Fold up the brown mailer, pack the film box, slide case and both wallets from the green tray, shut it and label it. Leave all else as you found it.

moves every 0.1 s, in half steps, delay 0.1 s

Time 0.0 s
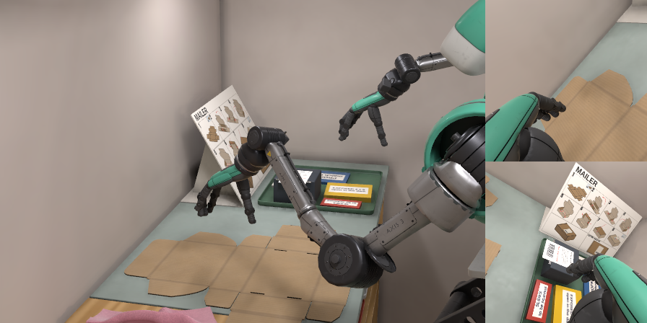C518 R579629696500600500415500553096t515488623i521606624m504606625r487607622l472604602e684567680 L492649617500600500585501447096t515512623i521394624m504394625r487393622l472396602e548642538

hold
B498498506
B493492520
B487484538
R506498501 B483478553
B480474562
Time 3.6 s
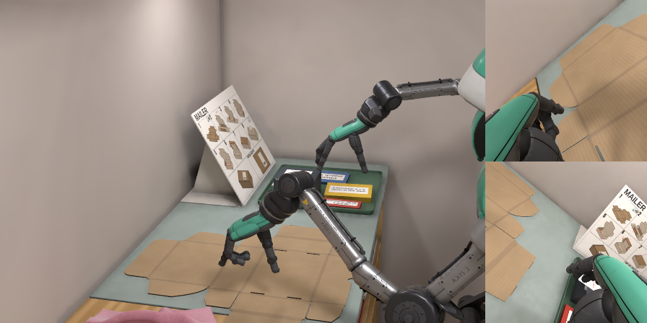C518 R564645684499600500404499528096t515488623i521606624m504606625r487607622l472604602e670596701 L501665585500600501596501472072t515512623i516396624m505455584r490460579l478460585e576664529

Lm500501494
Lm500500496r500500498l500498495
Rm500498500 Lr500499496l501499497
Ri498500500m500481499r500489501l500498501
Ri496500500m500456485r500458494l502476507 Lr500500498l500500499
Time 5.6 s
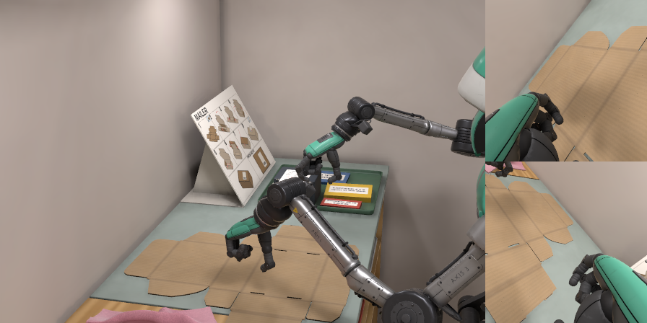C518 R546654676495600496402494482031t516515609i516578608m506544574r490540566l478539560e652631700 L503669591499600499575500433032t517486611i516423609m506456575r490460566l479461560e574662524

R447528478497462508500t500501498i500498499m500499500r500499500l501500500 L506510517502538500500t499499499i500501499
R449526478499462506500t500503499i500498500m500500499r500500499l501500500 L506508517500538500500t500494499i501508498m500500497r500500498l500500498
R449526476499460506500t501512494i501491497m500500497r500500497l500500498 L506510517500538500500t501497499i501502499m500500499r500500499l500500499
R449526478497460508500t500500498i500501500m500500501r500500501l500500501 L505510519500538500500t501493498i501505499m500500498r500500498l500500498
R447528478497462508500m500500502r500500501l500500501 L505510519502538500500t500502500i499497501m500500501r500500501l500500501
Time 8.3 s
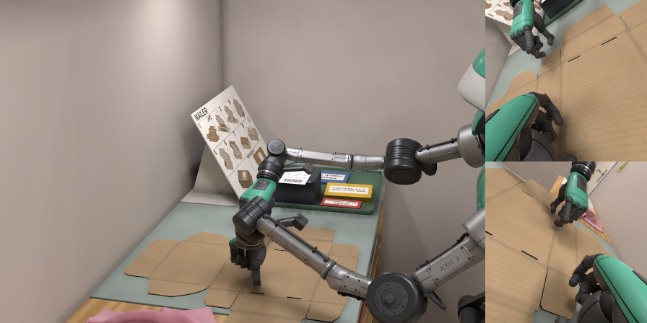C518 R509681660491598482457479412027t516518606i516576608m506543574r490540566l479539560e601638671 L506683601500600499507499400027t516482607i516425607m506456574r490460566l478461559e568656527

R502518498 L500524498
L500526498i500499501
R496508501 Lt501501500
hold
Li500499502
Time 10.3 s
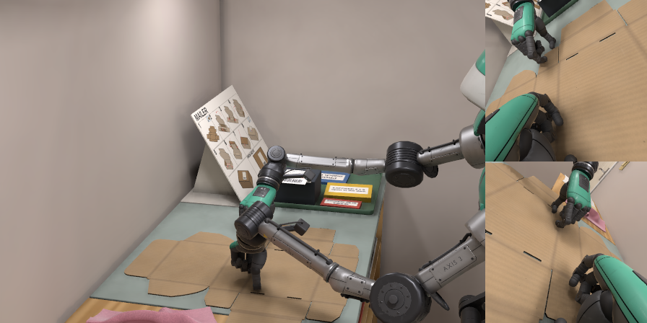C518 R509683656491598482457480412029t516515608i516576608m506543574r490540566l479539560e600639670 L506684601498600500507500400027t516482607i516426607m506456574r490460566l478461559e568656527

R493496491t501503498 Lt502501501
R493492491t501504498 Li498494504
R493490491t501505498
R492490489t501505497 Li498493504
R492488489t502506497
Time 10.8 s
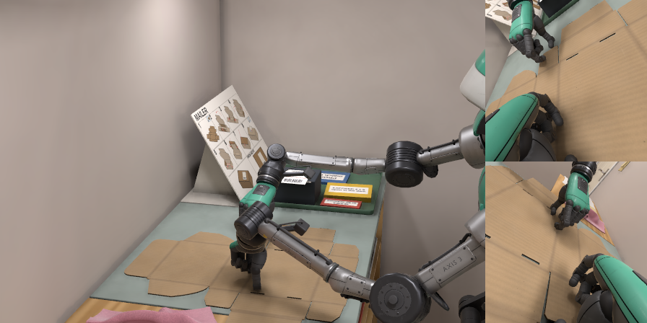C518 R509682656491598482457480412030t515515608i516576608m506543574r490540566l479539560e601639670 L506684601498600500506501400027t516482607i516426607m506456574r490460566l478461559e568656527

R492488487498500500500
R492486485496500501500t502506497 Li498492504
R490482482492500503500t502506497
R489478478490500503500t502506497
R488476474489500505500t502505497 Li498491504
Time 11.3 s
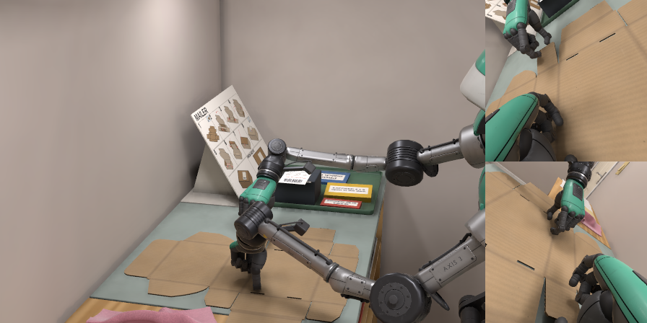C518 R509677656490597480457478413027t516517606i516576608m506543574r490540566l479539560e601639671 L506684601498600501506501400027t516482607i516426607m506456574r490460566l478461559e568656527

R486476468489500505500 Lt503501501
R487484464490500503500
R485490462492500503500t501500500 Li498491504
R485498464494500501500 Li498491504
R483506463t500496502 Li498491504
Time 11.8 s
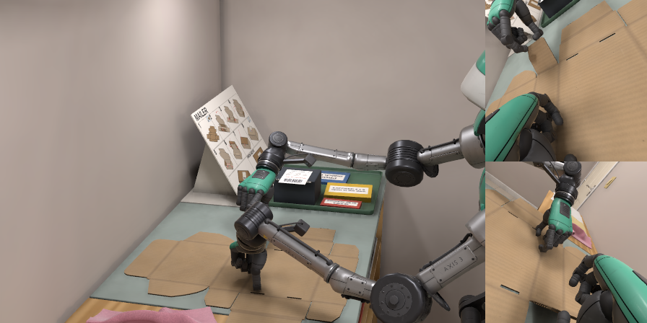C518 R507668649485595473458469415021t517523604i516576608m506543574r490540566l479539560e601639670 L506684601498600501506501400026t516482606i516425607m506456574r490460566l478461559e568656527

R481518465505498495500t500495502
R479530465513498492500t500494503 Li498491504
R479542463518500490500t499493503
R479548461516500488500t498490504e482494481
R481550463512500490500t497487503e485498480 Lt503503501
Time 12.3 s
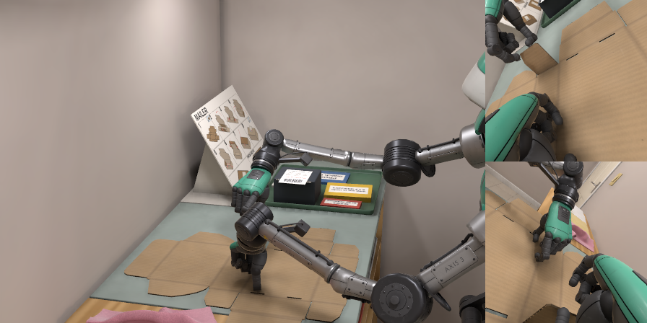C518 R504667641488597479458476413019t518526604i516576608m506543574r490540566l479539560e597638667 L506684601498600501506502400026t516481606i516424607m506456574r490460566l478461559e568656527

R481520461e487496480 Lt503503501
R485522464504500499500t499498500
R486528468504500499500t499500500 Lt503503501
R486534472505500497500t500501500 Li498491505
R487538476t500502499 Li498490505
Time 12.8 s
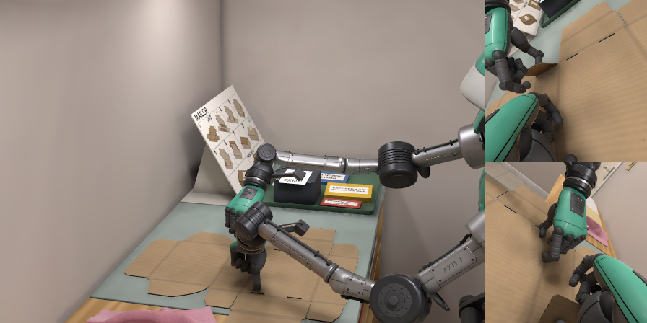C518 R501677631493599487457485411031t515513608i516576608m506543574r490540566l479539560e593637660 L505684601498600501506501400027t516482606i516424607m506456574r490460566l478461559e568656527

R490536482502500498500t501503499
R494532489
R495520495t501502499
hold
Rt500502499
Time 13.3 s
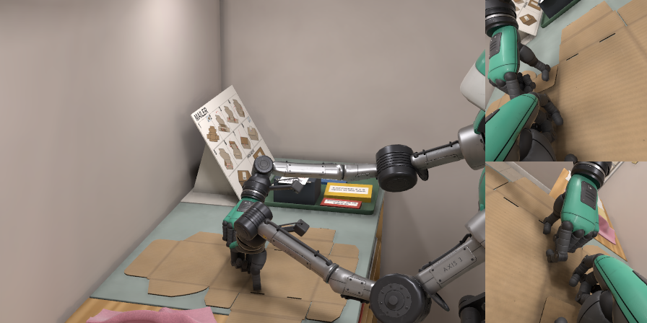C518 R500682628494599489456487411028t516517606i516576608m506543574r490540566l479539560e593638657 L505684601498600501506501400027t516482606i516425607m506456574r490460566l478461559e568656527

hold
R496506499 L500532498i497489505
R503478508 L497504493499500496500t502503502
R514448518500500498500t501499500 L488474482503502496500
R534440515505504497500 L468464455510508499500t501502501
R553458499509508495500t500499501 L453468431518516501500t498499499i500502499
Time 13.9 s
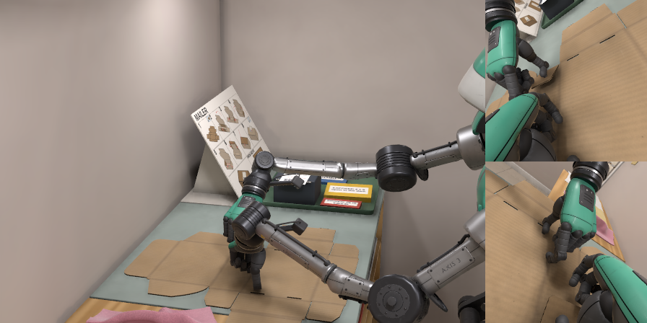C518 R501678629494599489456487411026t516519606i516576608m506543574r490540566l479539560e594638660 L505683600500600502505502400033t518484608i515416612m506456574r490460566l478461559e567656526

R556490488513516492500 L444480413522520499500t498498498i502508496
R544516486514524490500 L440488413524520499500i502509496
R530544490509522491500 L436508424518514499500
R519558493507514495500 L442532439510508499500
R510550497 L462534466
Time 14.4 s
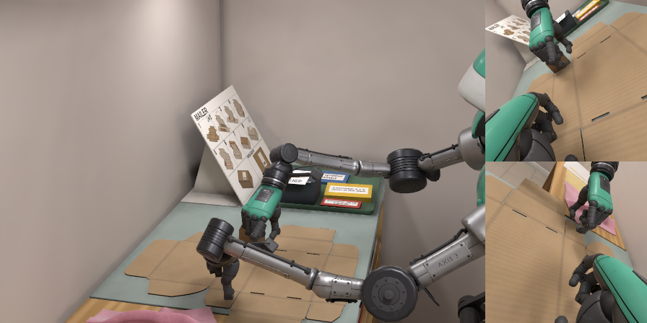C518 R512676628499600499443499418027t516518607i516576608m506543574r490540566l479539560e603644669 L491678581502598519491519402028t517482606i516423608m506456574r490460566l478461559e561647521

R504532499 L486528486
R500524500500500500500 L500520498
R500526498 L502520500
R500528500 L502516500
R502530500
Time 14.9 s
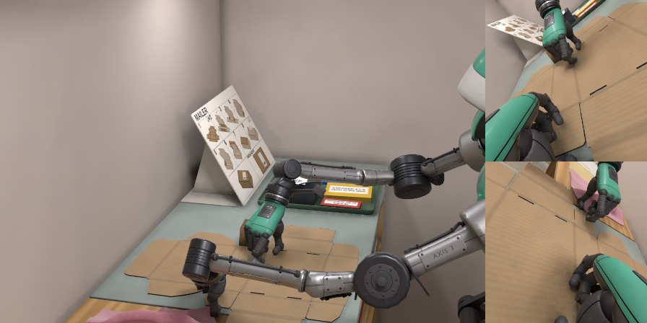C518 R513685628500600500441500419026t516518607i516575607m506543574r490540566l479539560e605647669 L486684577501598521489521403027t516482606i516424608m506456574r490460566l478461559e559643523

R502532500500500498500 Lt501500500
hold
hold
Ri500500502 L498512514
L498508526t502500501
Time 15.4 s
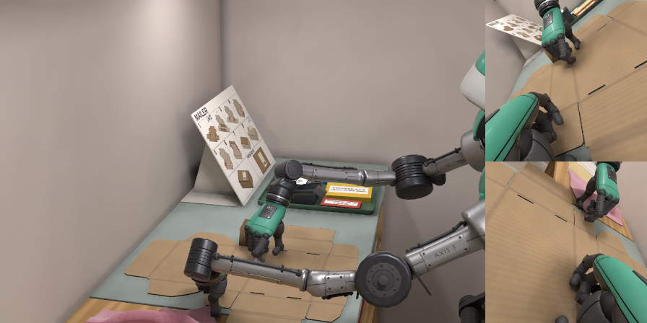C518 R513685628499600500441500419026t516519606i516576606m506543574r490540566l479539560e605648668 L486684577501598520489520403027t515482606i516424608m506456574r490460566l478461559e559643523

Rt501499500 L500508528
L501508520
Rt501499501 L502506514
Rt501499501i499501503 L502504514
L500500512t501497499
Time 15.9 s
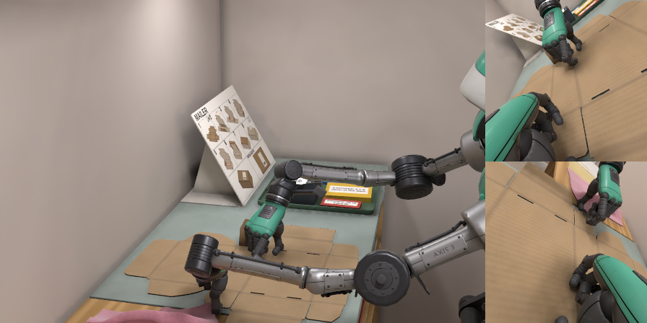C518 R513685628499600501441500419026t516518606i516575607m506543574r490540566l479539560e605648668 L487683580501598520490520402029t516484608i516424608m506456574r490460566l478461559e559643524

L500498512
Ri499502503 L500494512t502495498
Ri499503503 L500492512
L500490512t502494497
L500490514
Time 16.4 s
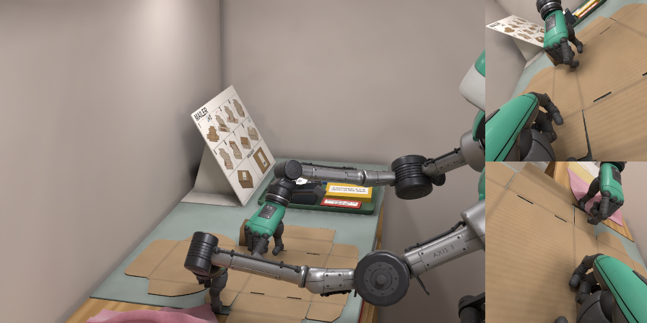C518 R513685628499600500441500419027t516517607i516575607m506543574r490540566l479539560e605648669 L487682580501598520489520403030t516485608i516424608m506456574r490460566l478461559e559643524

L502488516502500498500t502494497
Rt501500500i499504503 L502488516504500499500t502494497
L503482521508500497500
L505478525510500497500t501494497
Ri499505503 L506476529510500497500t501495497
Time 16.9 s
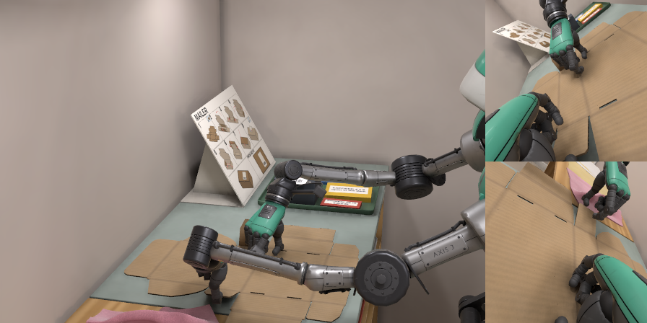C518 R513685628499600500441500419026t516518606i516575607m506543574r490540566l479539560e605648669 L487677580502597523489524403027t517482606i516424608m506456574r490460566l478461559e558642524

Rt502500500 L507480533510500497500
L509484538511500495500
Ri499505503 L508490540511500495500t500499500
L508498542t500502501
Rt502499501 L508508542500500498500
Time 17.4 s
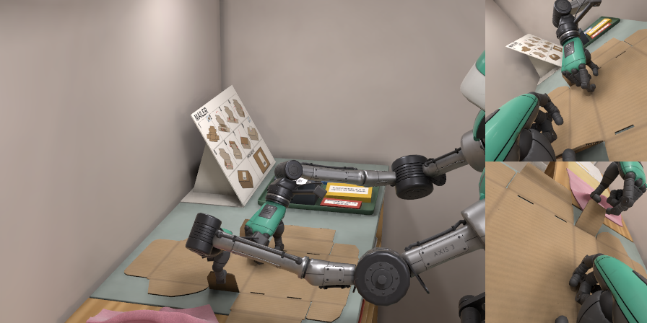C518 R513685628498600500441499419026t516518606i516576607m506543574r490540566l479539560e606648669 L489668587503595532489532406022t517477604i516424608m506456574r490460566l478461559e559643525

L504520541492500499500t499504502
Ri499505504 L502532541486500500500t499506503
L504542545482500499500t498507503
R500532500 L505550547480500499500t497510504
L505546547486500498500t497511503
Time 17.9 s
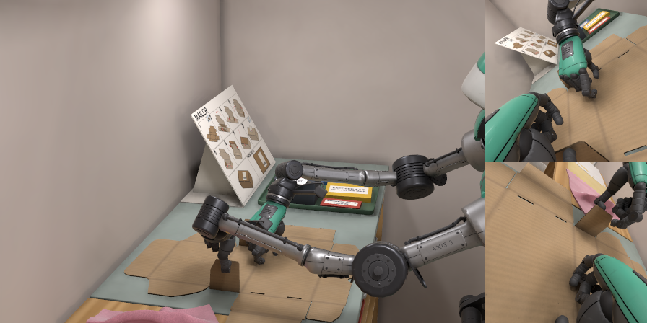C518 R513685628498600500441499419026t516518606i516576607m506543574r490540566l479539560e606648669 L491672597502598520489520403027t516482606i516424608m506456574r490460566l478461559e559642531

Rt502498501 L508518544494500501500
L509522538496500499500
L507530533496500499500t500500499
L504536531494500499500t501498500
Ri498506504 L504540527t501497499
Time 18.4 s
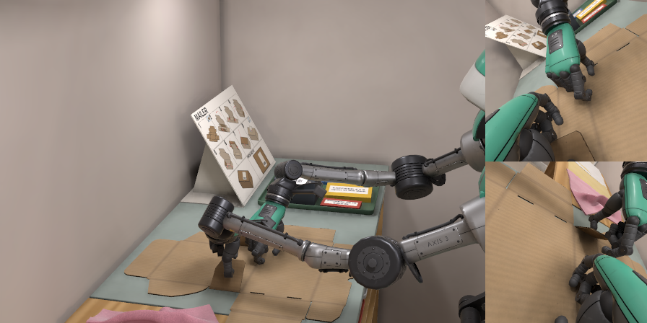C518 R513685628498600500441499419026t516518606i516575607m506543574r490540566l479539560e605648668 L493677605501599515489515402032t515486608i516424608m506456575r490460566l478461559e559642536

L501534520498498500500
L500532514t501498499
Ri498507504 L499522508500500500500t501498499
hold
hold
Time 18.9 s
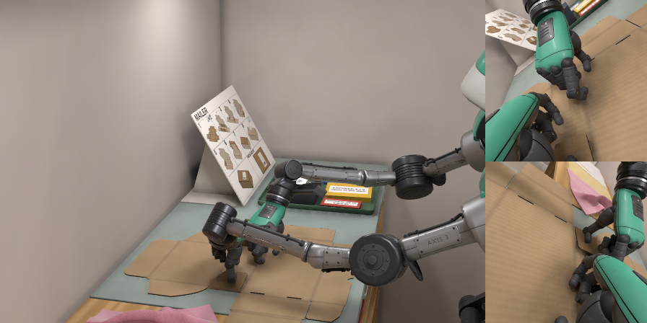C518 R513685628498600500441499419026t516518607i516575607m506543574r490540566l479539560e605648668 L494682608500599513489513401027t516482606i516424608m506456574r490460566l478461559e560642539

hold
R521496495i498508504e514498518 L506480489498500498500
R542464490501502496500 L518448476496500499500t501500500
R552450487498510500500t501500500 L538440475494494501500e512534447
R554452490495520505500t499501499i501497498 L564462487490488501500t501500500e516538442
R556472492493528509500i501494497 L577500511484478500500t500500501e524540459
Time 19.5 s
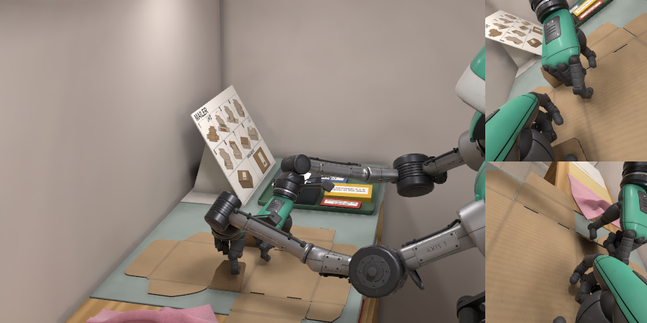C518 R519679627499600500439499421031t518517607i515583611m506543574r490540566l479539560e610648674 L497675605500599511491511401027t517482606i516424608m506456574r490460566l478461559e561646533

R553486496492532511500t498501500i501494497 L570526536482474499500e524534485
R551492497491534509500 L551542566486480498500t499500500e512512512
R551494497491534509500 L535546580e504500531
R551492497490534511500 L518530557
R553494494492534511500
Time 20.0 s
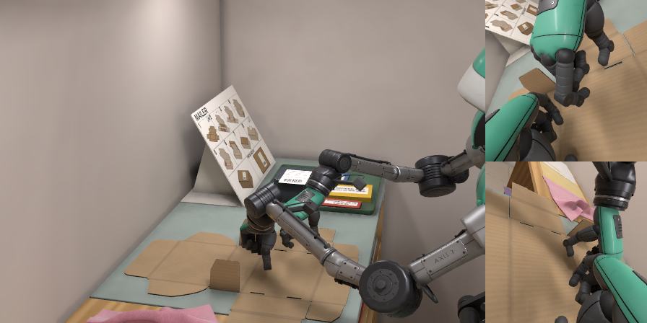C518 R532674625490599494420488441027t516518607i516576608m506543574r490540566l479539560e627652682 L512680616500600499507499400027t516482607i516424608m506456574r490460566l478461559e565652531

R552498489493534507500
R551504483495534505500 L500500498
R551512479497536504500
R550518475500536502500
R551522471500536498500
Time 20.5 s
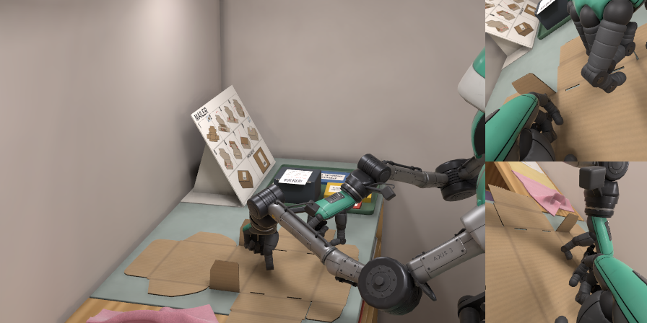C518 R547675621480598494406479472027t516518607i516576608m506543574r490540566l479539560e643658683 L513682618500600500506500400027t516482606i516424608m506456574r490460566l478461559e565652533

R551522471500538498500
R551522469500538498500 L500508498
R546522472500536500500 L500516500
R529524482502522500500 L500524500
R513526492502508498500 L502524500
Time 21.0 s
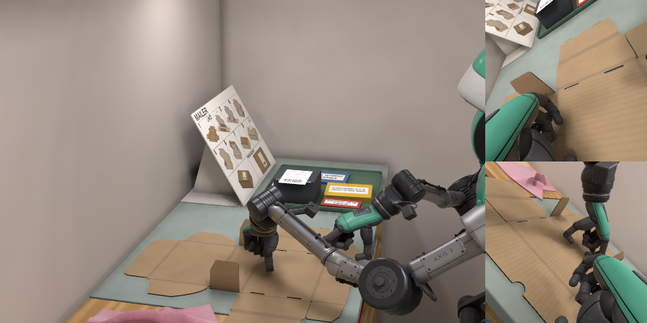C518 R558679615479598499402479500027t516518607i516576608m506543574r490540566l479539560e647665675 L513683618500600500506500400027t516482606i516424608m506456574r490460566l478461559e565652532

R502528498 L502526500
R500528500500500498500 L502534498
R498518502 L500536498
hold
Rt501499500 Lt501501501
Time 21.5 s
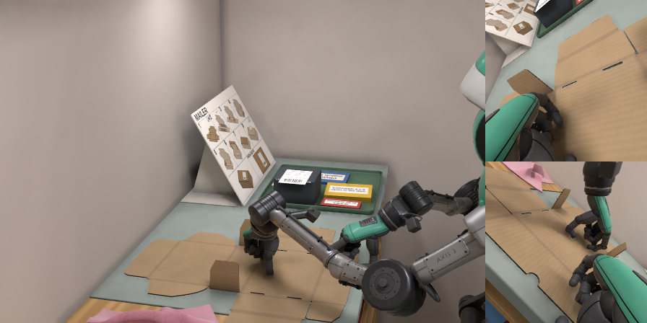C518 R560684614479598501402479504026t515519606i516576608m506543574r490540566l479539560e650667673 L513685618498600501507501400027t516481606i516424606m506456574r490460566l478461559e566653533

hold
R493508503t501498500 Li500500502
R483506506 Lt501502501
R473506508
R470506510 Li500500503
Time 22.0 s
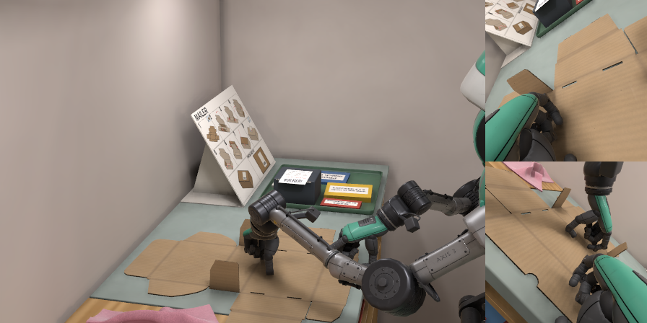C518 R559684614480598501402480504027t516518606i516576608m506543574r490540566l479539560e649667673 L513685619498600500507500400027t516482606i516424606m506456574r490460566l478461559e566653533

R479506507
R485504506t501500500 Li499500503
R487500506t500501500
R487498506t500502500 Li499499503
R487494504t499503499
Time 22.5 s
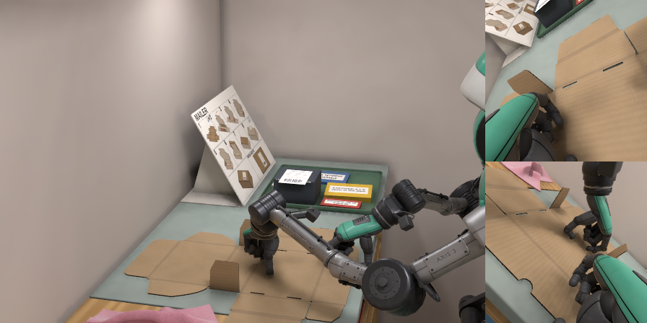C518 R557684615480598501402480503030t518515607i516576608m506543574r490540566l479539560e647667672 L513684619498600501507501400027t516482606i516425607m506456574r490460566l478461559e566653533

R489490505
R489488505t498505498 Li499498503
R487488504
R487486504t497506497e487496504
R485486504e485494504
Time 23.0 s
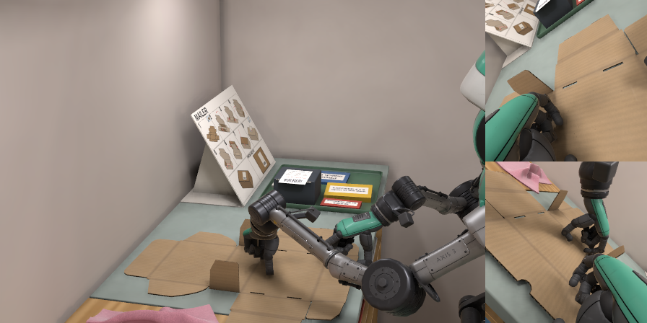C518 R556681615480598501402480504030t518515608i516576608m506543574r490540566l479539560e646667672 L513684619498600501507501400027t516482606i516425607m506456574r490460566l478461559e566653533

R483484506t497507496 Li499497503
R479478507 Lt502501501
R477472507t497507496
R471468508
R466470511t497507496
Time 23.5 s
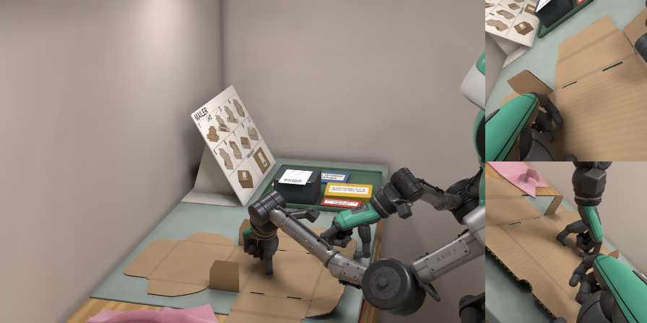C518 R555676616480598501402480503028t516517607i516576608m506543574r490540566l479539560e643666673 L513684619498600501507501400027t516482606i516424607m506456574r490460566l478461559e566653533

R460474514t498506496 Li499497503
R454480514 Lt502502501
R449490515
R449500515
R451518515t500499500
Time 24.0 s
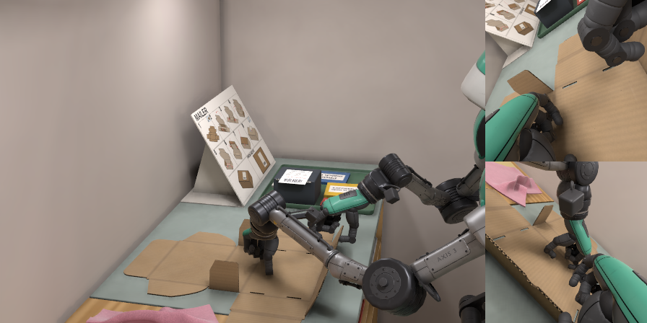C518 R547668618480598501402479504021t514524603i516576608m506543574r490540566l479539560e635665671 L513684619498600501507501400027t516482606i516424607m506456574r490460566l478461559e566653533

R458532514500500498500t501497501
R470544512498500484500t502494503
R481554507498500469500t503491504 L502536498i499497504
R487558504497500461500t503486506 Lt503503501
R490550503497500463500t503486504
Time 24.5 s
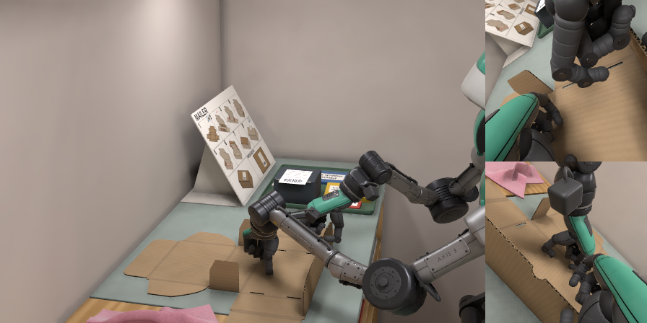C518 R542673619493600501400493504023t515522605i516576608m506543574r490540566l479539560e628664669 L513684619498600501507501400027t516482606i516425607m506456574r490460566l478461559e566653533

R493522503499500467500
R493518503498498469500 Li499496503
R493518503498498471500 Li499495503
R493520503498500471500t500501500
R493524505498500471500t501501499
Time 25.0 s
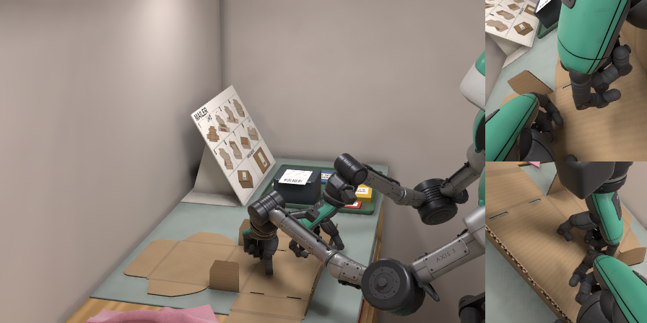C518 R542679620519598499402519504031t517513608i516576608m506543574r490540566l479539560e620663665 L513684619498600501506501400027t516482606i516425607m506456574r490460566l478461559e566653533

R495528509498500471500t501502499
R495538509499500480500t501502499
R495548505t500502499 Li499495504
R497548506t500502499
R499548506
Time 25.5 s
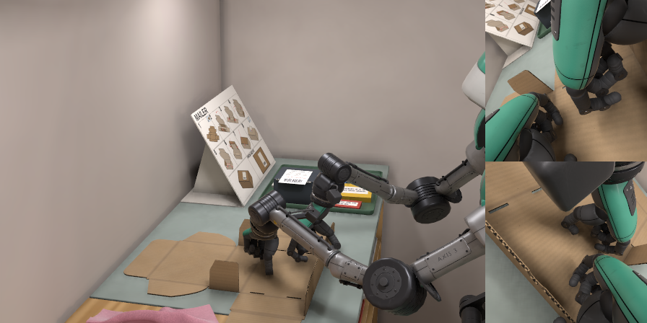C518 R542680620534594499406534504028t517516607i516576608m506543574r490540566l479539560e614661661 L513684619498600501507502400027t516481607i516424607m506456574r490460566l478461559e566653533

Rt501502499
hold
hold
Ri499504502 L497502481i499495503
L493466463498500498500
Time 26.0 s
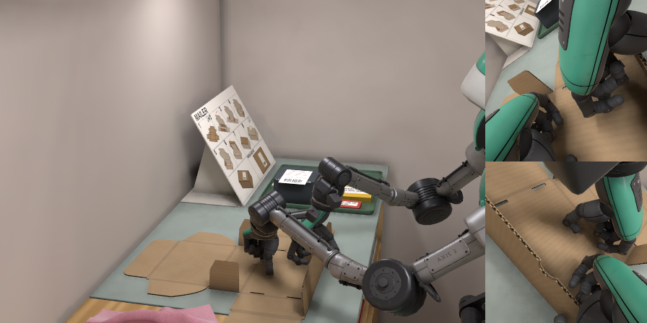C518 R542683620533595499406533504024t518519606i517573606m506543574r490540566l479539560e615662662 L513684619498600501507501400027t516482607i516424608m506456574r490460566l478461559e566653533

Rt499499500i499505502 L492442440510500499500t500501500
L500430429522504501500t498498499i501503498
Ri499508502 L507436422530506500500i501504497
Rt499499500i498508503 L507438420535506499500i501504498
Ri498509503 L509444421535506499500i500502499
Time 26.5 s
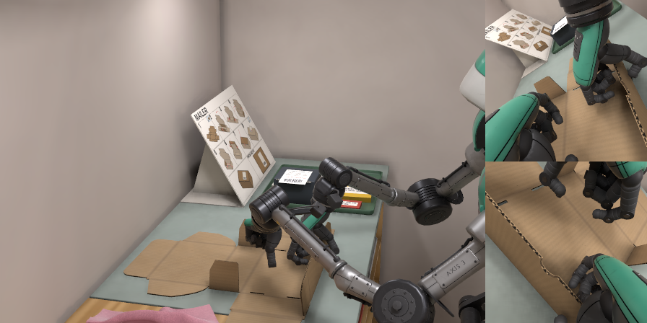C518 R542683620532595498405532504024t518518606i517572606m506543574r490540566l479539560e616662662 L514669603498599517504517402028t517482606i516423608m506456574r490460566l478461559e568656519

L512450419533506499500
Ri498510504 L526470417529506498500
Rt500499500i498511504 L539492413527504498500
L547504412524506499500
Ri498512504 L544512417520506499500
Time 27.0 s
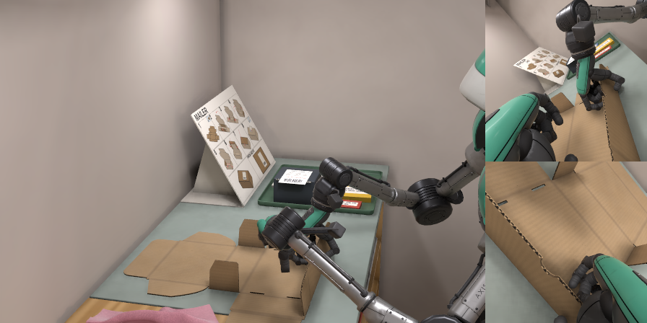C518 R542683620531595498405531504025t517518606i517572606m506543574r490540566l479539560e616662662 L521660582499590543501543410027t517482606i516424608m506456574r490460566l478461559e580662501

Ri498513504 L528544447512504498500
L515574478
Ri498514504 L521562495
L539536495
Ri498515505 L552530503t504507503
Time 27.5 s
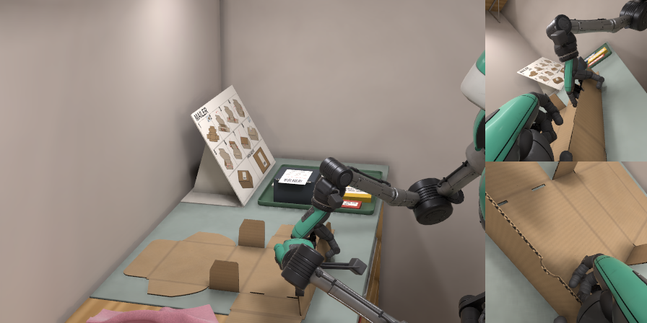C518 R542683620531595498405531504026t517517606i517573606m506543574r490540566l479539560e616662662 L529667571498587550498550413021t512476604i516424608m506456574r490460566l478461559e594667492

L553530512t505509503
Rt499500500 L549530525t507511504
Ri498513504 L546532535t508512504
Rt499501500 L538534546t507512503
Rt499503499i500501501m500500499 L527532552t502512503
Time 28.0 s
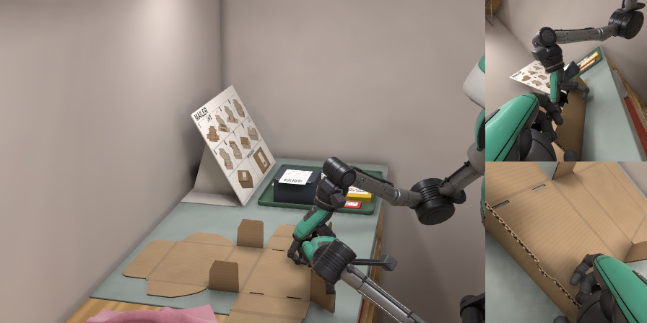C518 R543682620529596499404529504030t518517606i516580607m506543574r490540566l479539560e617662662 L543667574499588548498548412022t520477606i516424608m506456574r490460566l478461559e603668488

Rt499505499i501493500m500500497r500500498l500500498 L514528555t498514502
Ri501493500r500500497 L507530551t497513502
Rm500500497r500500497l501500497 L489524508t495511501
Rt500502500m500500497r500501498l501501498 L476498458t496501499
Rr500501498l500501498 L469482445t497498499
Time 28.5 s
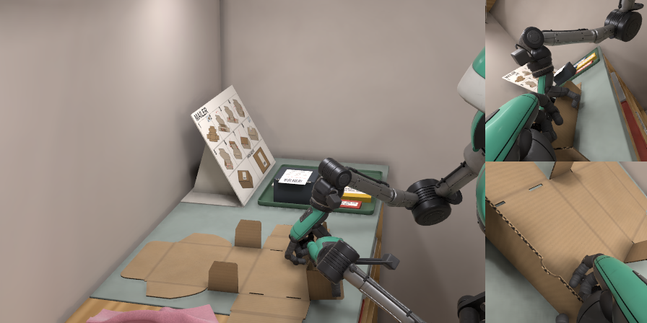C518 R541683621530595498405531504023t516521606i517573605m506544571r490540563l479539557e616662662 L545670581500587549499549413036t518491608i516424608m506456574r490460566l478461559e604670491

Rm500500498r500501498l500501498 L465468463t498496498
Rm500500497r500500497l500500498 L461460478t500494498
Rt500499501i500500502r500501498l500500498 L456460484t500495499
Ri499501502m500500499l500500499 L437468503489502505500t500497499
Rt500498501i499502502m500500501r500500501l500500501 L411476528481506507500
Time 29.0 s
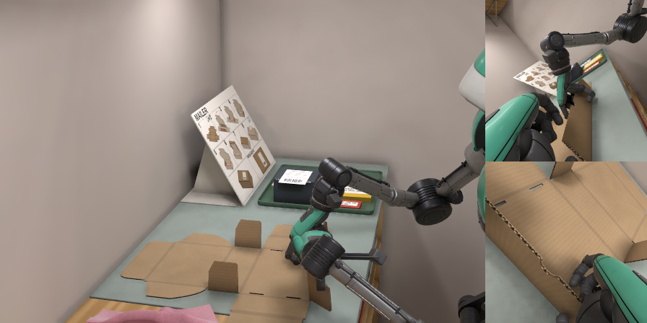C518 R541683621531595498405531503023t516521606i517574605m506544567r490541560l478540554e616662662 L536662572500587549499549413029t516483607i516424608m506456574r490460566l478461559e599667488

Rm500500502 L395482542474506510500t500499500e385458554
Rm500500503r500499502l501500502 L393488543474506512500e394454564
Rt500499500i499502502r500500502 L396498546473508518500
Rm500500502r500500502l501499502 L398510550473508520500
Rm500500502r500500502 L400518552473508522500
